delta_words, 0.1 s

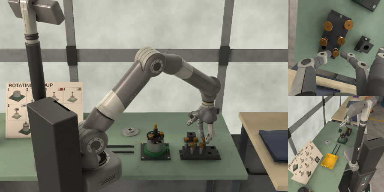R 313 992 1581, 0 100 0, -34 0 94, 27, tips 0 -27 176, 30 125 157, 0 24 178, -30 124 157. Camera 1088, 0 44 90, 100 -1 0

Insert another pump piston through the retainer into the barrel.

R down 2 tipaway 0 close 9t500506500i500499500m500494500r500500500
